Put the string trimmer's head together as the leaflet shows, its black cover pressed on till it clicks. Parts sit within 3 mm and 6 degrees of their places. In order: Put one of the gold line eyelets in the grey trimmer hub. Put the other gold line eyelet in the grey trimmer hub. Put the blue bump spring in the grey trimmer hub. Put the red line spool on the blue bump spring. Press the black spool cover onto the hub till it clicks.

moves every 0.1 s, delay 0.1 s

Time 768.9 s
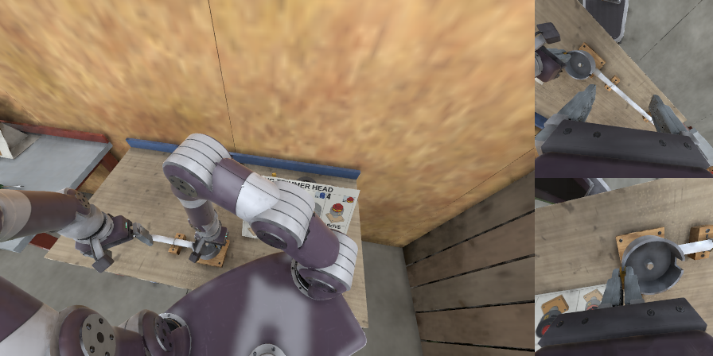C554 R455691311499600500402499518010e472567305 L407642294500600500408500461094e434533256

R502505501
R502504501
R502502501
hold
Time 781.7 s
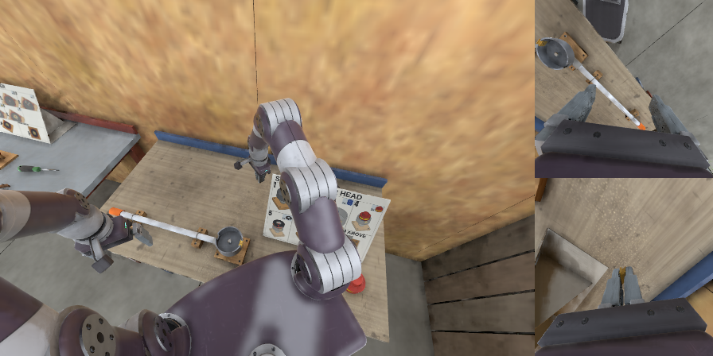C554 R488686379501600501441499581010e503571340 L407642294500600500408500461094e434533255

R464486459499485501500
R466487457499485500500
R467487455499485500500
R468488453499485500500
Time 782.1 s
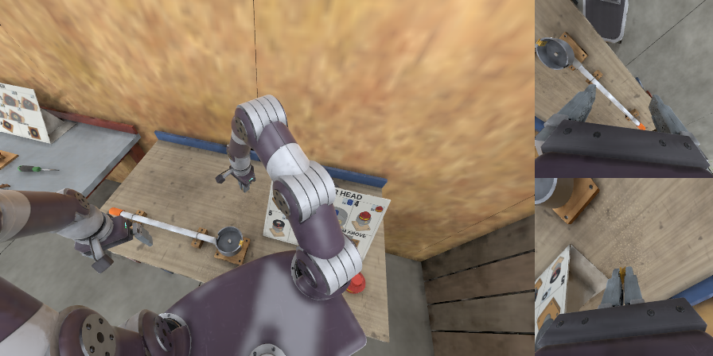C554 R473681363500600501426500567010e494564329 L407642294500600500408500461094e434533255

R471489452499485500500
R473491452499485501500
R475493450498485501500
R478495449495485502500
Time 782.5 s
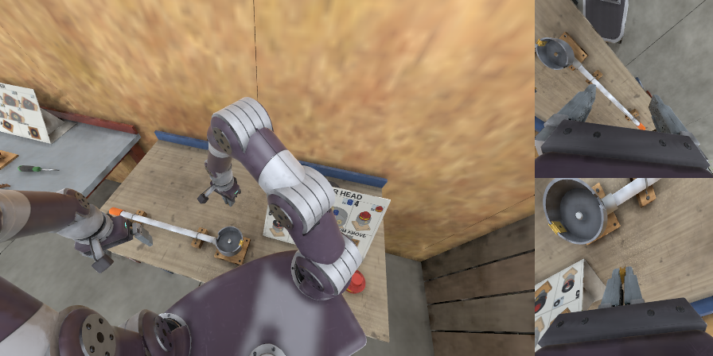C554 R461677343500600501413500549010e487559317 L407642294500600500408500461094e434533255

R481499451492486503500
R484504453489488505500
R490510463489490505500
R495516477492493504500
